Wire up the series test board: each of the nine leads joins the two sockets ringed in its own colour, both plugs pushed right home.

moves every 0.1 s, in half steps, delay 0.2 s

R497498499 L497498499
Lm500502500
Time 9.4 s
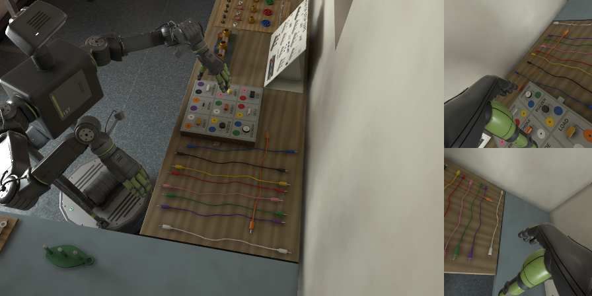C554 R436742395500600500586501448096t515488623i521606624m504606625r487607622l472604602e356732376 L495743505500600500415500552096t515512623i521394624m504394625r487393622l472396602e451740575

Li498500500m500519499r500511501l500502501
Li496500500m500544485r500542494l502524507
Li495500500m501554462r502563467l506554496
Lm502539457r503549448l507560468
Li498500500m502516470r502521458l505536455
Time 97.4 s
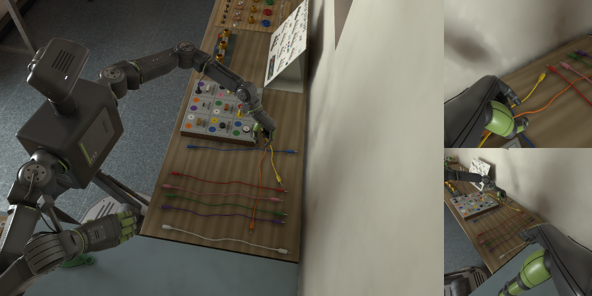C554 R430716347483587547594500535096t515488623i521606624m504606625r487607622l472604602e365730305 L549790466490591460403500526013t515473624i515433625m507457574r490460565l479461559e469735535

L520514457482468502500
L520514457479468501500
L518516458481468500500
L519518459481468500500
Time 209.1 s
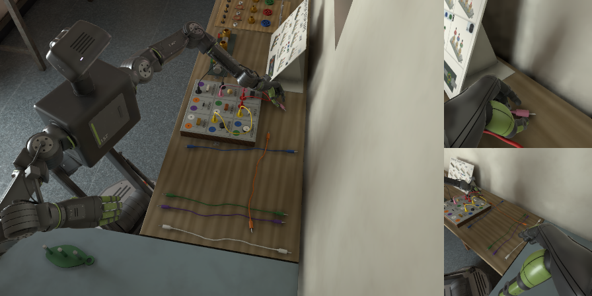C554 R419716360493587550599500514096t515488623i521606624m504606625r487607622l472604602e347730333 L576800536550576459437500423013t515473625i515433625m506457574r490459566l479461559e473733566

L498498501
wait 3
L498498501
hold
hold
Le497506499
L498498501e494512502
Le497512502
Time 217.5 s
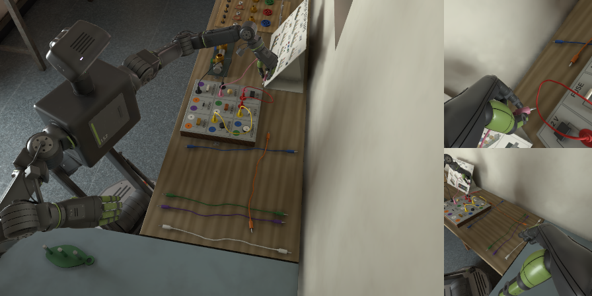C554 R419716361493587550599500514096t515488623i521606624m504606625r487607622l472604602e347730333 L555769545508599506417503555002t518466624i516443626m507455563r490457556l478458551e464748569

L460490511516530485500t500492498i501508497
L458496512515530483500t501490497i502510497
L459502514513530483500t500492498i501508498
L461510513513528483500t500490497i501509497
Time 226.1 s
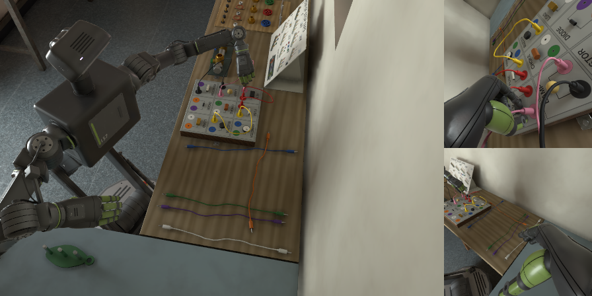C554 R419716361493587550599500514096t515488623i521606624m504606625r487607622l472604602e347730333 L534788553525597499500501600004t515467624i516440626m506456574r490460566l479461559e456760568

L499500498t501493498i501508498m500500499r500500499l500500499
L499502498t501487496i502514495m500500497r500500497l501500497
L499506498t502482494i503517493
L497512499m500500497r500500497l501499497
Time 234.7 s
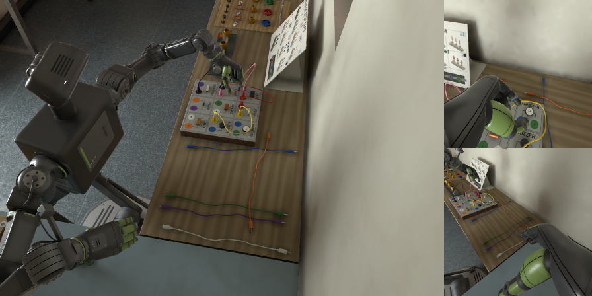C554 R432716342483587547594500535096t515488623i521606624m504606625r487607622l472604602e367730300 L518750503510580441407486465014t515474624i515433625m506457574r490460566l479461560e434752553

L533540444483494506500e530530472
L534540434483494506500e535528469
L533536425484496505500e537526465
L530532413486498504500e541524460
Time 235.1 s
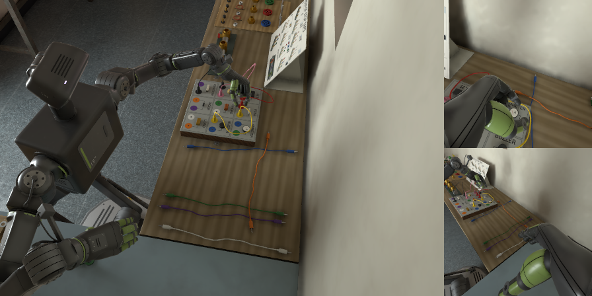C554 R432716342483587547594500535096t515488623i521606624m504606625r487607622l472604602e367730300 L526759492510572431410477463014t515474624i515433625m506457574r490460566l479461560e439759547

L527526405488500503500e543520456
L525524397488502503500e547514454
L522518392489504502500e548508453
L516512391493506500500e550500452
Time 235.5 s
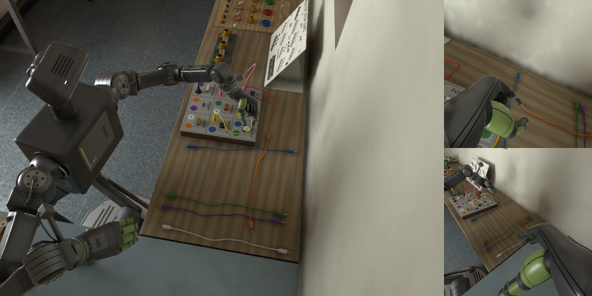C554 R432716342483587547594500535096t515488623i521606624m504606625r487607622l472604602e367730300 L533766472508565424411470466014t515474624i515433625m506457574r490460566l479461560e449764538

L511506387496506498500e549494450
L505502388498506497500e549488450
L501498388498508494500e547484451
L497496393500510493500e544480451
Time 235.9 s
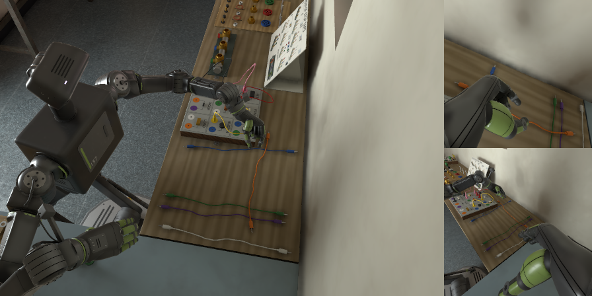C554 R432716342483587547594500535096t515488623i521606624m504606625r487607622l472604602e367730300 L538769444504561421409469472014t515474624i515433625m506457574r490460566l479461560e463763525

L494492400502510492500e543474452
L492490408504508491500e539468454
L490490414505508490500e536466456
L488488420504508488500e534460457
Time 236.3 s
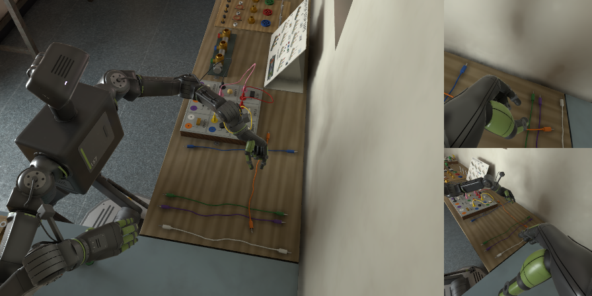C554 R432717342483587547594500535096t515488623i521606624m504606625r487607622l472604602e367730300 L537768424502562421406474477014t515474624i515433625m506457574r490460566l479461560e470760517

L488490432506508487500e529462460
L489488441506508487500e524464463
L491490449507506489500e521466466
L493490455507506489500e519464469
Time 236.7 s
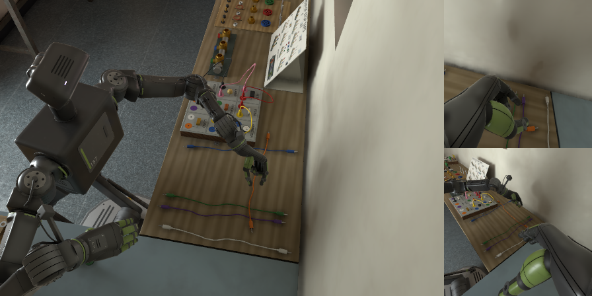C554 R432717342483586547594500535096t515488623i521606624m504606625r487607622l472604602e367730300 L536767406503565424403483482014t515474624i515433625m506457574r490460566l479461560e478751507

L493492462506506487500e516462473
L494492471505504490500e512468478
L495492477504502491500e509474480
L497494483505502492500e506478484
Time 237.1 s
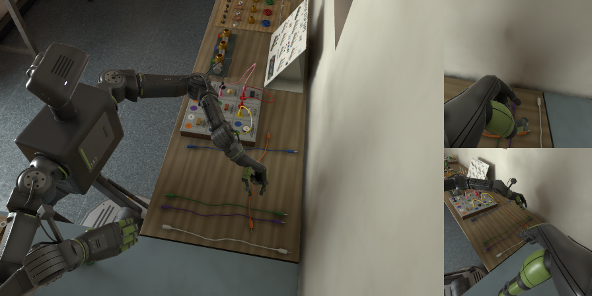C554 R432717341483586547594500535096t515488623i521606624m504606625r487607622l472604602e367730300 L534765397506569427401493486014t515474624i515433625m506457574r490460566l479461560e482743501

L498494489503502493500e506480487
L497496492501502494500
L500496496502502496500
hold
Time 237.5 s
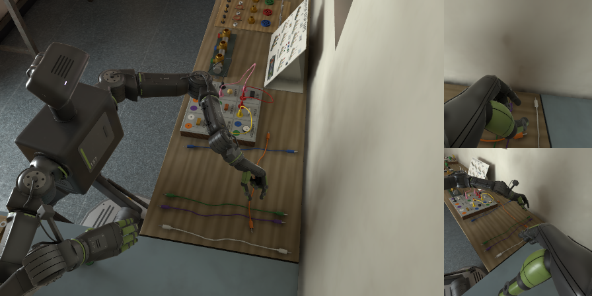C554 R432717342483586547594500535096t515488623i521606624m504606625r487607622l472604602e367730300 L534765393508570429401499487014t515474624i515433625m506457574r490460566l479461560e484738497

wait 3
L498496504
L497496507
hold
hold
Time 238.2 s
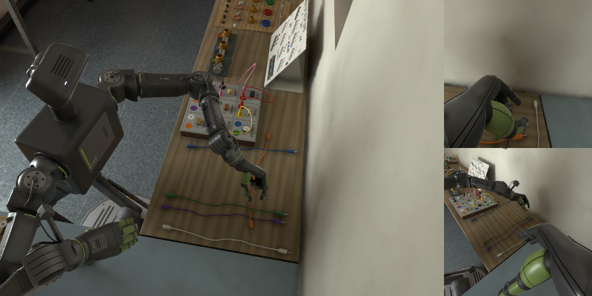C554 R432717342483586547594500535096t515488623i521606624m504606625r487607622l472604602e367730300 L534765392509571430401500488014t515474624i515433625m506457574r490460566l479461560e484738496

hold
L497482502
L497472502
L493498507
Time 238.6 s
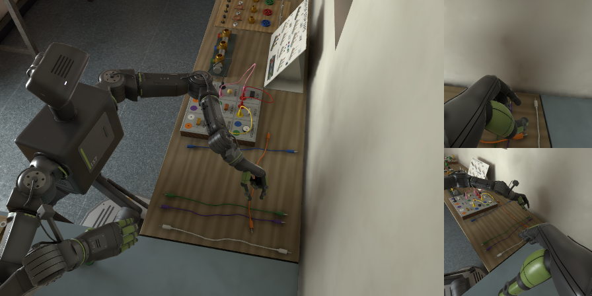C554 R432717342483586547594500535096t515488623i521606624m504606625r487607622l472604602e367730300 L534764393509571430401500488014t515474624i515433625m506457574r490460566l479461560e484738497

L489538512
L489570512e493530511
L492584505
L493590500
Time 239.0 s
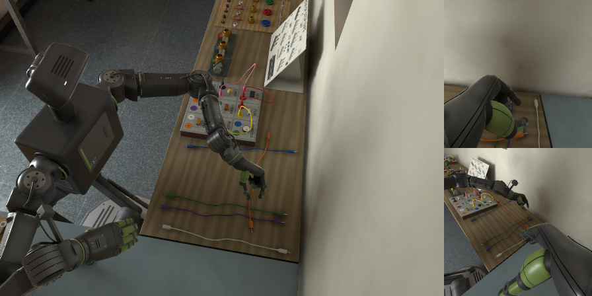C554 R432717341483586547594500535096t515488623i521606624m504606625r487607622l472604602e367730300 L533766394509571430401500488014t515474624i515433625m506457574r490460566l479461560e484739498

L493586497
L496576498e491540489
L499566498e492530491
L499556498
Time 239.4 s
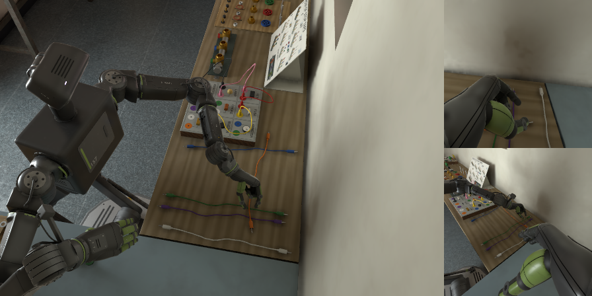C554 R432717342483586547594500535096t515488623i521606624m504606625r487607622l472604602e367730300 L532785393508571430401500488014t515474624i515433625m506457574r490460566l479461560e482749498

L497546499
L497534499
L500524500
L498512501
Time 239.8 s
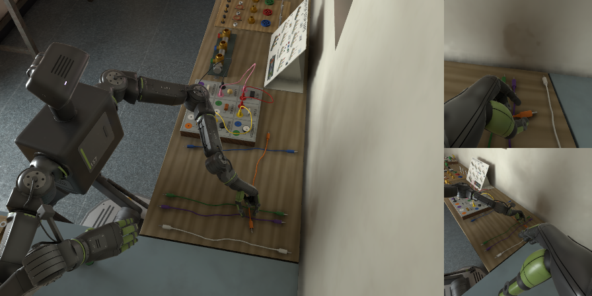C554 R432717342483586547594500535096t515488623i521606624m504606625r487607622l472604602e367730300 L532798393508571430401500488014t515474624i515433625m506457574r490460566l479461560e480755496

hold
hold
hold
hold
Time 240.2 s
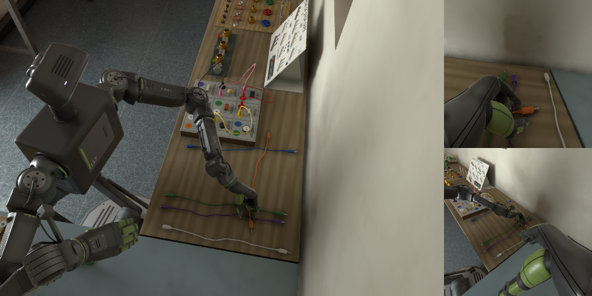C554 R432717342483586547594500535096t515488623i521606624m504606625r487607622l472604602e367730300 L531802392509571430401500488014t515474624i515433625m506457574r490460566l479461560e479757495

hold
L501496502
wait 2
L498498501
hold
L500500500
L503504493497502499500
L508510486497506499500
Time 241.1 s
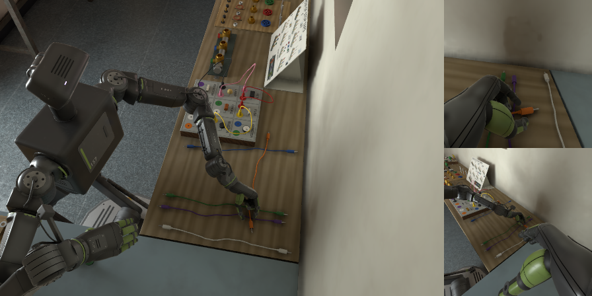C554 R432717342483586547594500535096t515488623i521606624m504606625r487607622l472604602e367730300 L532801392509571430401500488014t515474624i515433625m506457574r490460566l479461560e479757495

L508518483499508498500
L506522484501506497500
L504520491500504500500
L502514496
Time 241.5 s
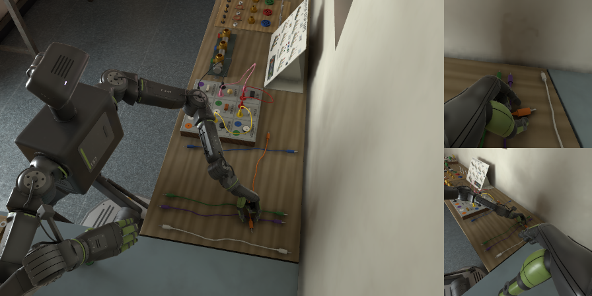C554 R432717342483586547594500535096t515488623i521606624m504606625r487607622l472604602e367730300 L533804389506570429400501492014t515474624i515433625m506457574r490460566l479461560e479758492

hold
Lt499499500
Lt500493499i501506499m500500499r500500499l500500499
Lt500487497i502512497m500500497r500500497l501500497
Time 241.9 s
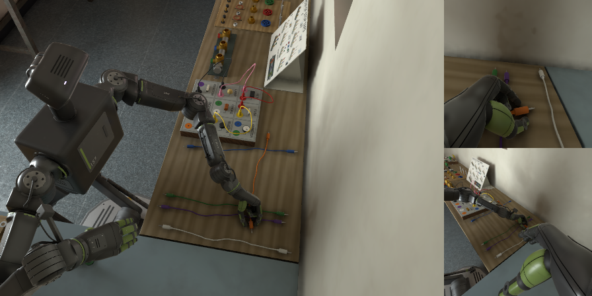C554 R431716342483587547594500535096t515488623i521606624m504606625r487607622l472604602e367730300 L534807387505570429400501494014t516474624i515433625m506457574r490460566l479461560e479760489

Lt500486496i502514496
Li501509498m500500497r500500497l501499497
L496502500t499495499i500504499m500500497r500500497
Li500505499m500500497r500500497l500500498
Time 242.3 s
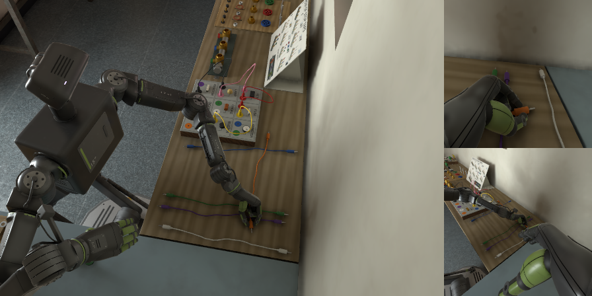C554 R432717342483586547594500535096t515488623i521606624m504606625r487607622l472604602e367730300 L534807387505570429400501493002t517466623i516441623m507457571r490460564l479461558e479760489

Lt500494499i501506499m500500497r500500497l500500498
Li501506498m500500497l500500498
Lt499493498i501507498m500500497r500499497l500499498
hold
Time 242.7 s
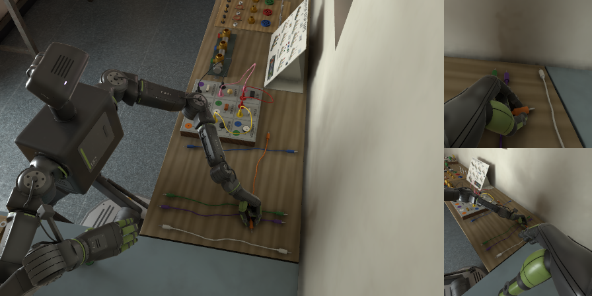C554 R432716342483586547594500535096t515488623i521606624m504606625r487607622l472604602e367730300 L534807387505570429400501494002t517465623i516441624m507456568r490460560l479460555e479760489

Lm500500497r500499498l500499498
L497500502
L497498502e503492498
L498492501t500493498i501508498m500499499r499499499l500499499
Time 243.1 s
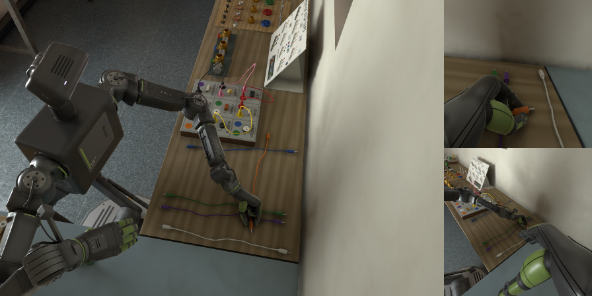C554 R432717342483586547594500535096t515488623i521606624m504606625r487607622l472604602e367730300 L534807387505570429400501494001t516465623i516441624m507456564r490459557l479459552e479760489

L498484501t500494499i501506498
L499476503t500498500i501503499m500499500r500498499
L499472503i500502500m500500502r500499501l500501501
L499480503m500500503r500500502l501501502
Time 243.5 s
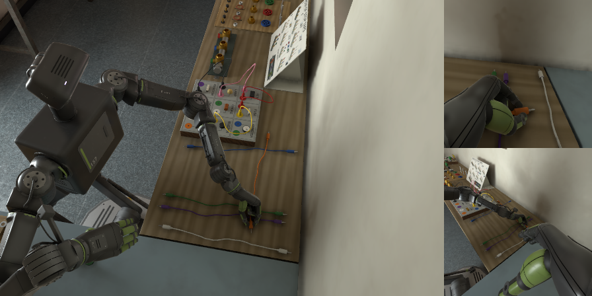C554 R432717341483586547594500535096t515488623i521606624m504606625r487607622l472604602e367730300 L534804387505570429400500493002t516466624i516441624m507455563r490458556l478458551e480757490

hold
Li501504499m500500502r500501502
Ll500501501
L498494501t500495499i501505498
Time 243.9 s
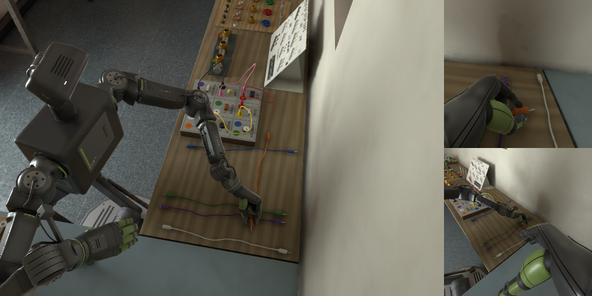C554 R432717342483586547594500535096t515488623i521606624m504606625r487607622l472604602e367730300 L534802387505570429400501493003t516466624i516440625m507455565r490458558l479459553e480756490

L498480501t500494499i501506498r500500499
L498462501m500500499l500499499
L498444501497500499500r500499498
L497430499t501494498m500500498l500499498e511466507
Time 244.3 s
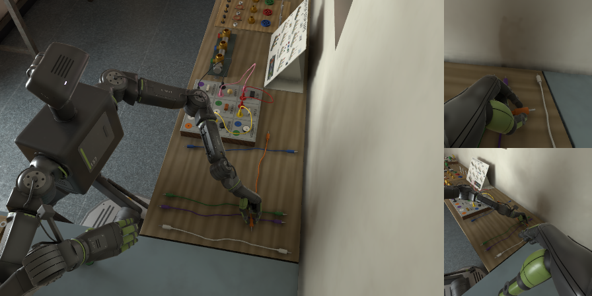C554 R432717342483586547594500535096t515488623i521606624m504606625r487607622l472604602e367730300 L534800387505570429400500493002t515465624i516441625m507456566r490458559l478460554e480756490

L497416495496500500500e515452505
L497406492496500500500
L497400492496500500500
L496396490493500500500
